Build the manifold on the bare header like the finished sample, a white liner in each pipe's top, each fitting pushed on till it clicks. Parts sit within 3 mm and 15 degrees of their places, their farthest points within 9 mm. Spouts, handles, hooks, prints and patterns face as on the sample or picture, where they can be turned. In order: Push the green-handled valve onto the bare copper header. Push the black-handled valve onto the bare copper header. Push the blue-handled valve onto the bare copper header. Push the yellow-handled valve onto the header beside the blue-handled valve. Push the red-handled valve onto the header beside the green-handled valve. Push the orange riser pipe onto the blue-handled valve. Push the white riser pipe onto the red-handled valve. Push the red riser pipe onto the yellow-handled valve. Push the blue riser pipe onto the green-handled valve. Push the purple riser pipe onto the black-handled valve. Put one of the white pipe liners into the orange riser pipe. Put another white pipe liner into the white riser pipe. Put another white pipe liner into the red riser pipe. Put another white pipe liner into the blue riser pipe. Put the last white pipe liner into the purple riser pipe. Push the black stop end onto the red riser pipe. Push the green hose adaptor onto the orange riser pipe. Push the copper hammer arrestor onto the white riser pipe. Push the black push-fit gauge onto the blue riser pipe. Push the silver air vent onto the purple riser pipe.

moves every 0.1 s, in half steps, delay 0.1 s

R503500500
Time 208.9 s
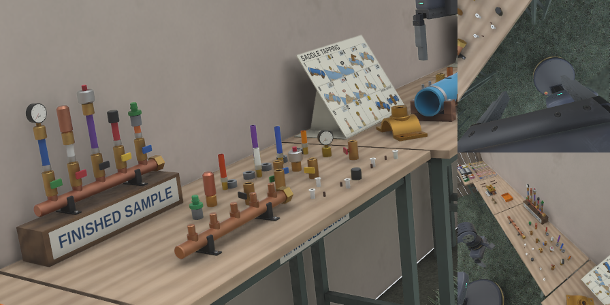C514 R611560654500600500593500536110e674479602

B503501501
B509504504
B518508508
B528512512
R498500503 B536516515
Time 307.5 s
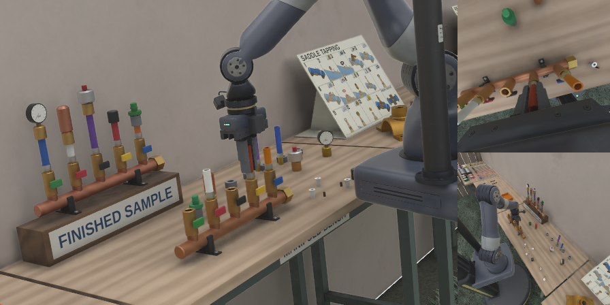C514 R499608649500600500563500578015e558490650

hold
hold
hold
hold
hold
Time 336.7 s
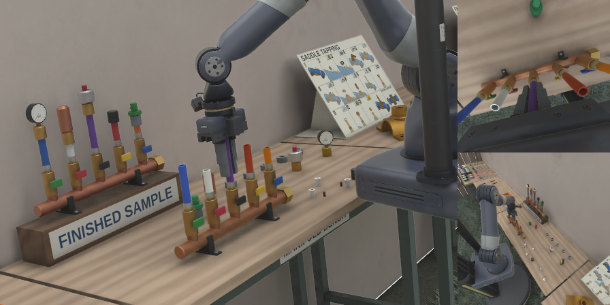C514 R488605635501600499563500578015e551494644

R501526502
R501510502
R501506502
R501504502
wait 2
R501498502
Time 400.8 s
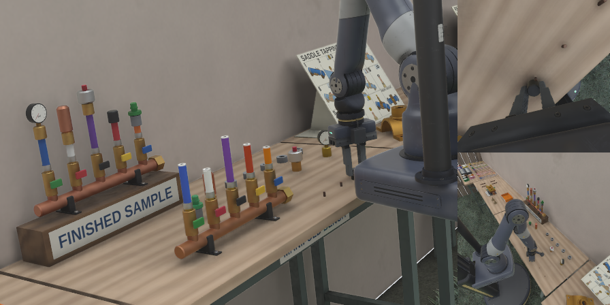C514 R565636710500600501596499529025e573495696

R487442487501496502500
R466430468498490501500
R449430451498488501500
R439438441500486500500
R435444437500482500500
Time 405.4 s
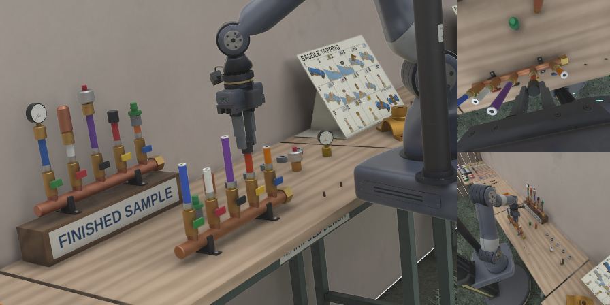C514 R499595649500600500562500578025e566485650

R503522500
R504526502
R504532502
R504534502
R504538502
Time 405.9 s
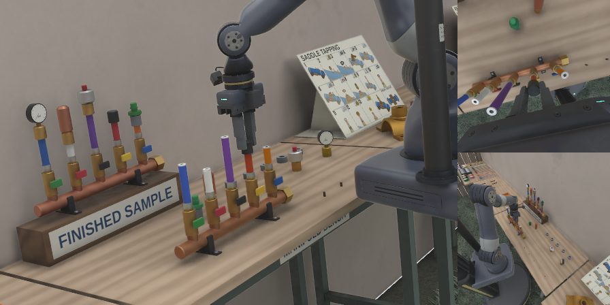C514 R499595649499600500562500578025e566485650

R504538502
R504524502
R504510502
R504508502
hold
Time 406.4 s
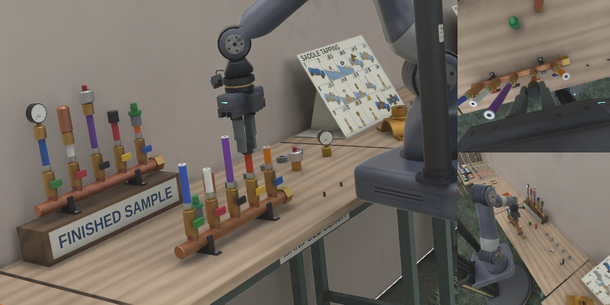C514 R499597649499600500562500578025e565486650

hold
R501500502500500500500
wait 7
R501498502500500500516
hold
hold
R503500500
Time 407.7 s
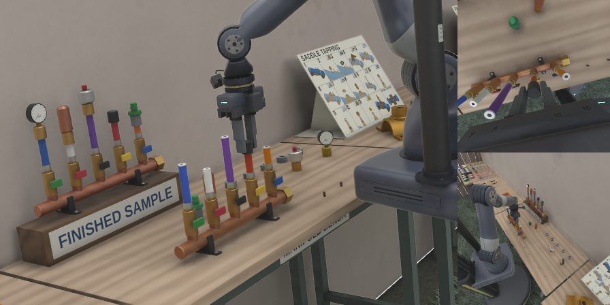C514 R499597649500600500562500578034e565486650

R503496500
R503478500
R498460504
R485460513
R468478524
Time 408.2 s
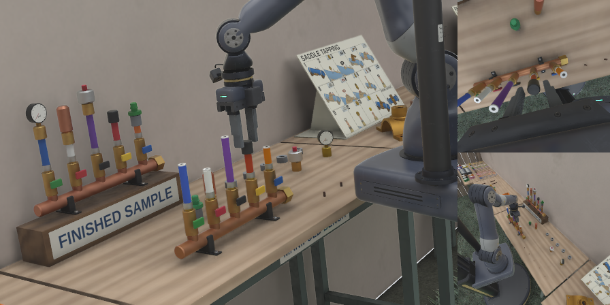C514 R499592649499600500562500578041e568485650

R447514536
R432544546
R427560550
R427566550500500500500
R430568547
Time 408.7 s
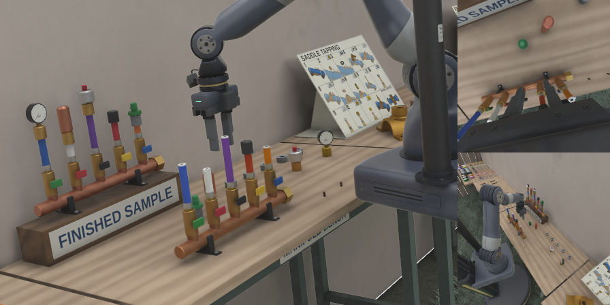C514 R483597659500600500562500578041e553492654

R433570545
R444570539
R458566527
R479550515
R492532506
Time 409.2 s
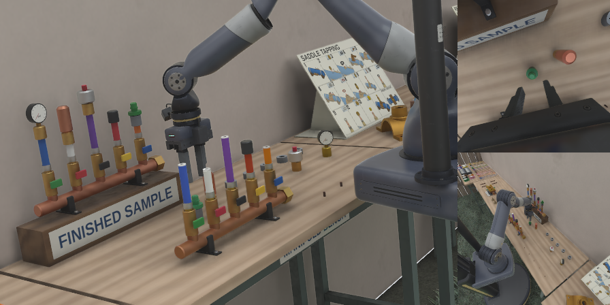C514 R466616670501600500562500578041e534509661

R498516501
hold
hold
hold
hold
hold
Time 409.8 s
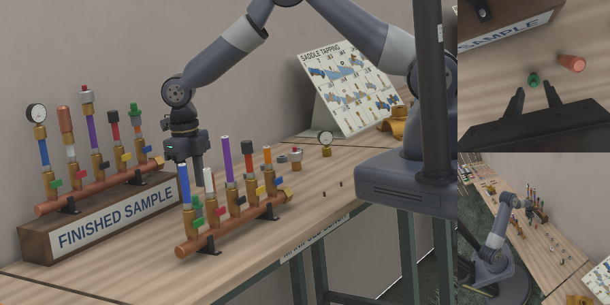C514 R465621671500600500562500578041e532512661

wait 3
R502508499
R504520499
R504528499
R503532500
R500524500
R503514500
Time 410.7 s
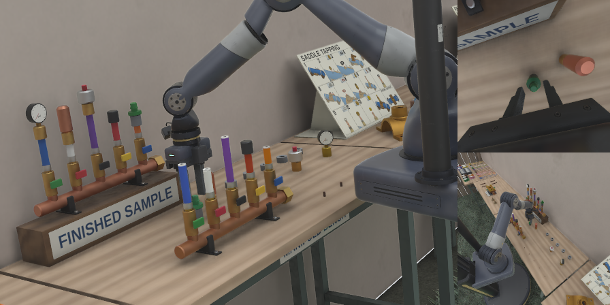C514 R465627671500600500562500578041e529515661

hold
hold
hold
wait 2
R500498500500502500460
hold
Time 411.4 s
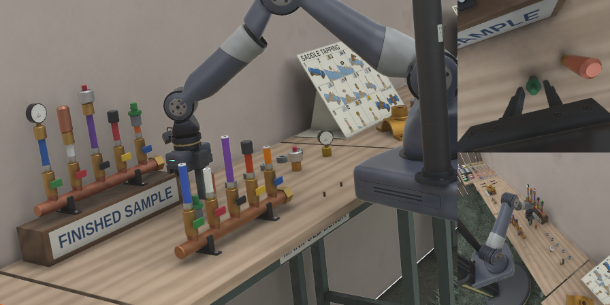C514 R465629671500600500562500578041e529516661

hold
R503498500
hold
hold
R503486500
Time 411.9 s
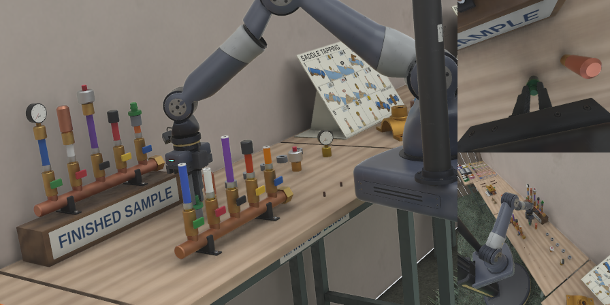C514 R465629671500600500563500578017e529516661

R504466499
R513442497
R531424493
R548414492
R559416490
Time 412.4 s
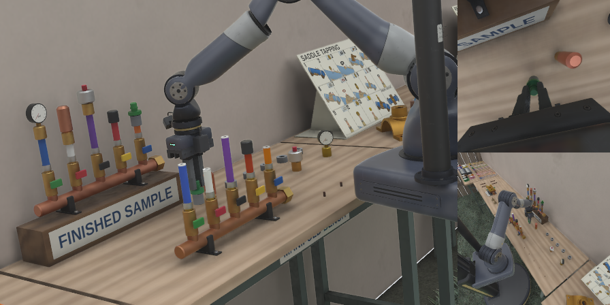C514 R468618670500600500563500578017e535508660

R568420488
R574426486
R577428486500500500500
R578432488
R578434488
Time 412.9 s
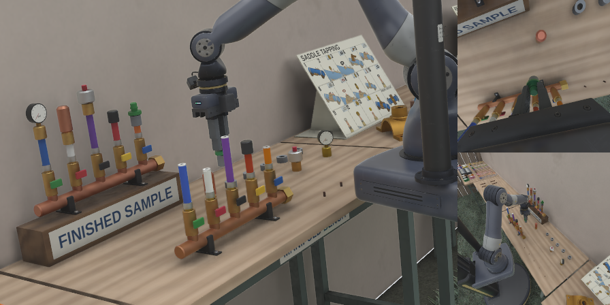C514 R487596667499600500563500578017e556491657

R579434486
R575446487
R566468489
R550490492
R527512496
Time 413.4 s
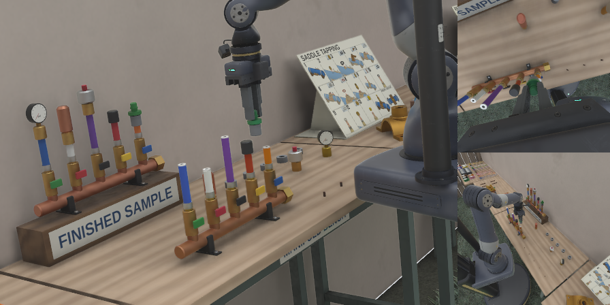C514 R507582663499600500563500578017e579481654

R510518500
hold
hold
hold
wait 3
R501510502
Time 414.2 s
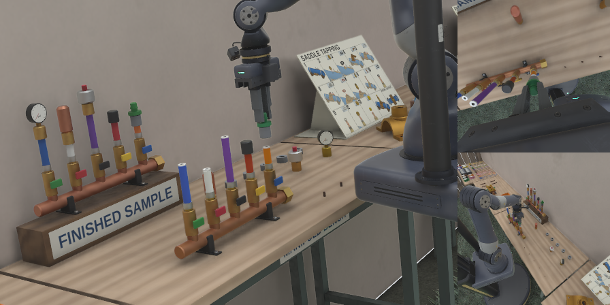C514 R510584663500600500563500578017e581480654

R501518502
R501522502
R501520502
R501516502
R501512502
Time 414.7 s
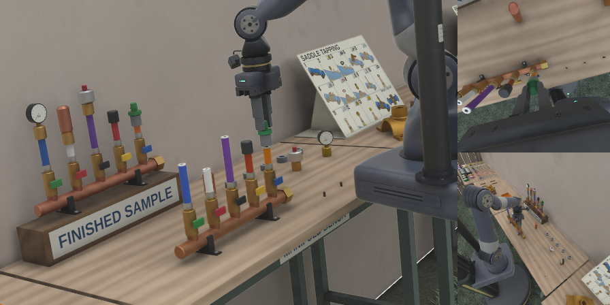C514 R510589663500600500563500578017e578481654

R501512502
R503516500
R503516500
R504518499
R503522500
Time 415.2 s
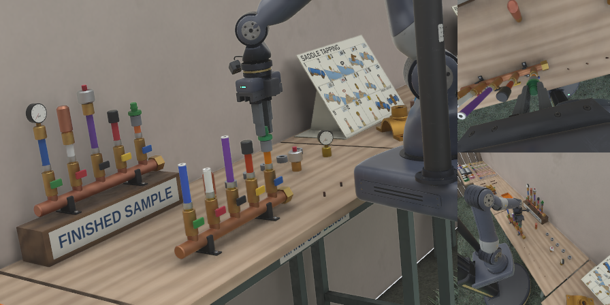C514 R510592663499600500563500578017e576482654

R503518500
R503520500
R503526500
R503530500
R503530500
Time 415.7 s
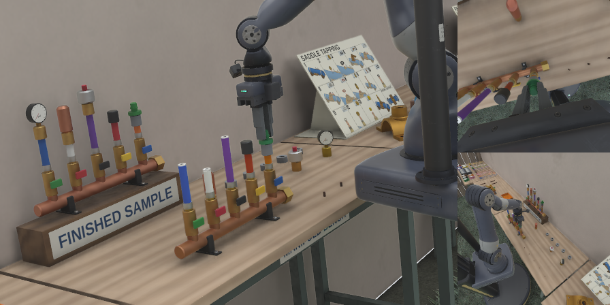C514 R510595663499600500563500578017e574482655

R503530500
R503534500
R503538500
R503536500
R503520500
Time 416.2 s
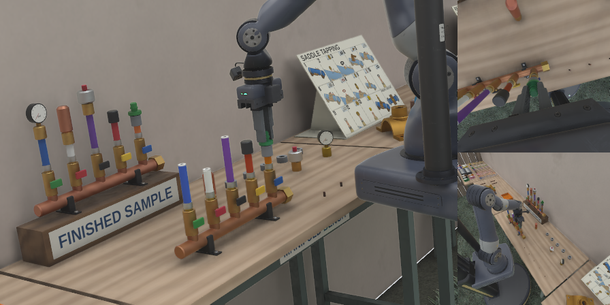C514 R510596663499600500563500578018e573483655

R503504500
R503502500
R503500500
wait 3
R503500500500500500533
hold
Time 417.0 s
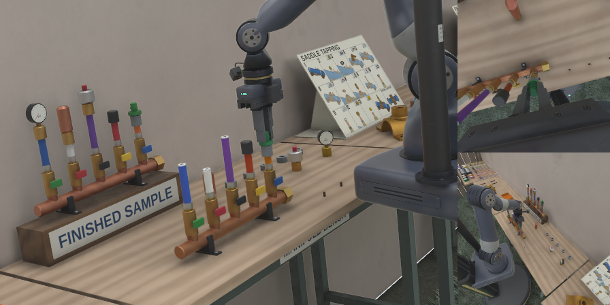C514 R510596663499600500563500578017e574483655

hold
hold
hold
hold
R501496502
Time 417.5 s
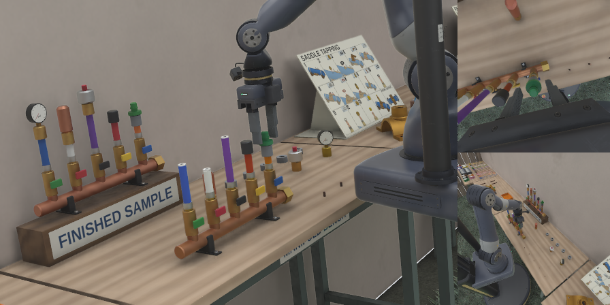C514 R510596663499600500563500578050e573482655

R501476502
R497456503
R481456515
R463472533
R441504548
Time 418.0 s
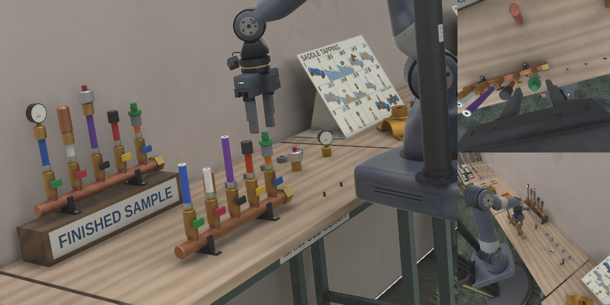C514 R508589664499600500563500578050e576482655

R428532557
R424546562
R423550564
R426552561
R429556558
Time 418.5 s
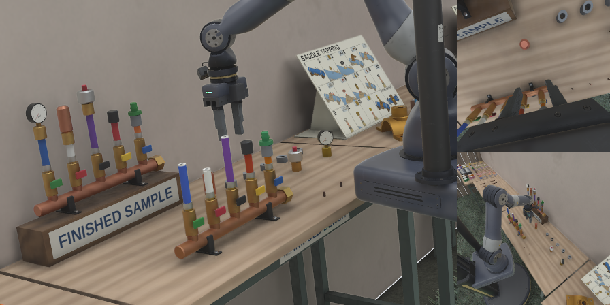C514 R489596679500600500563500578050e557491662

R438560551
R454558538
R472548523
R488536510
R497516503
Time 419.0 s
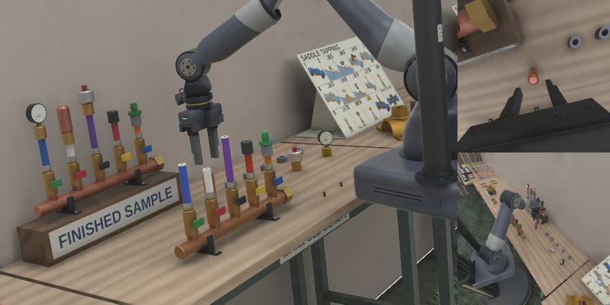C514 R474611691500600500563500578050e540505670

hold
hold
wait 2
R504510499500498500500
R506524501
R504536499
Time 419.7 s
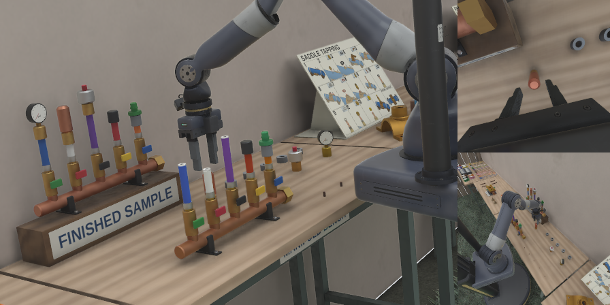C514 R473615692500600500562500578050e538507671

R503544500
R503548500
R503546500
R502534499
R502516499
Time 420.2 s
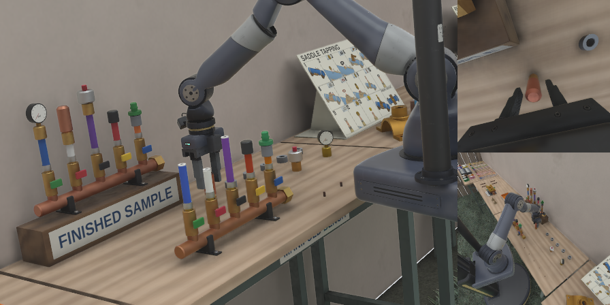C514 R473627692500600500562500578050e534513672

R503504500
hold
hold
hold
hold
R502498499499500498460
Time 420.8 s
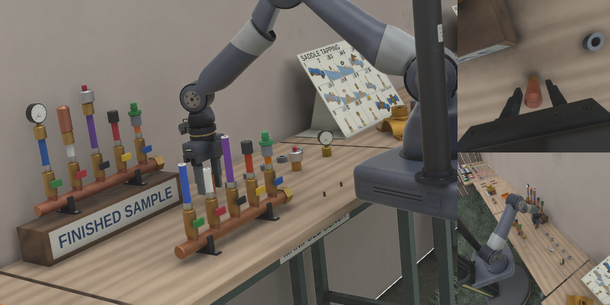C514 R474629692500600500562500578050e533514673

R502498499500500500460
R501500502500500500460
R501498502500500500460
hold
R502498499
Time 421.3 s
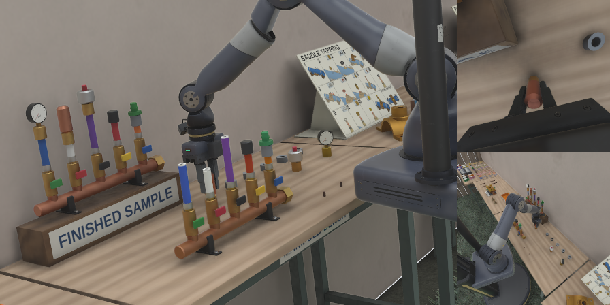C514 R473629692500600500562500578027e533514673

R502486499
R503464497
R503440487
R504420471
R504412455
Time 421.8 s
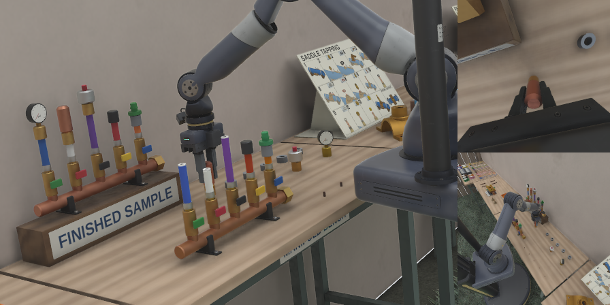C514 R473620690500600500562500578027e535510671

R506414441
R505422431
R506426428
R506430425
R506430422
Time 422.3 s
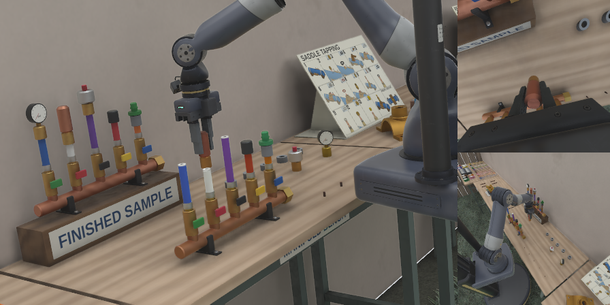C514 R474598672500600500562500578027e545498661

R506430420
R506432422
R506434420
R507436417
R507442417
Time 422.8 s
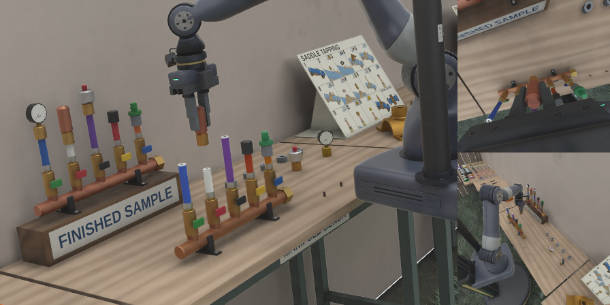C514 R476580650500600500562500578027e554492651

R506446412
R507464414
R507484414
R507512430
R505542452
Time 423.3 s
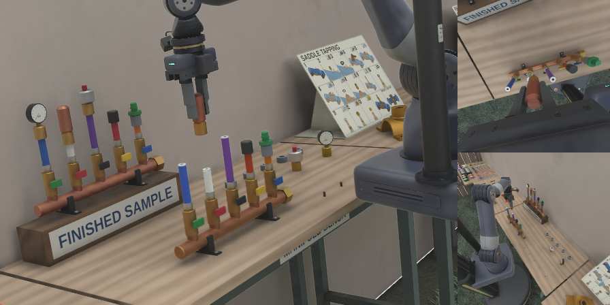C514 R477571627500600500562500578027e557490643

R504550476
R504540492
R503524497
hold
R501500502
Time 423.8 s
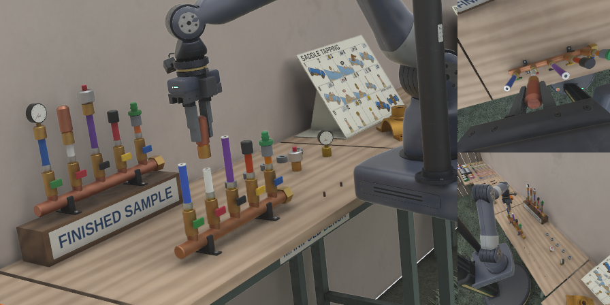C514 R477581621500600500562500578027e554493639

hold
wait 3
R503508500498500501500
R503518500
R503522500
R501520502
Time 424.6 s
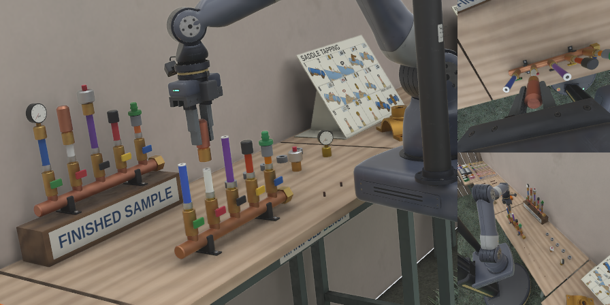C514 R477583622500600499562501578027e553493639

R501516502
R501512502
R503512500
R503514500
R503516500
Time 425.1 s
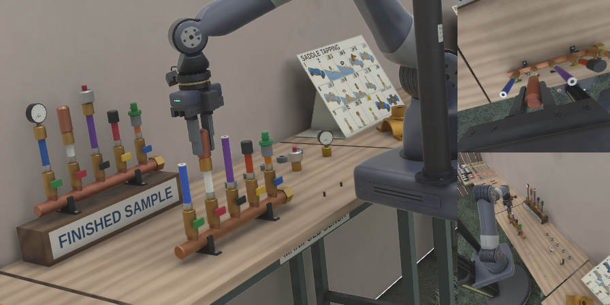C514 R477588622500600499562501578027e552494639

R501516502
R501512502
R501510502
R501508502
R503512500
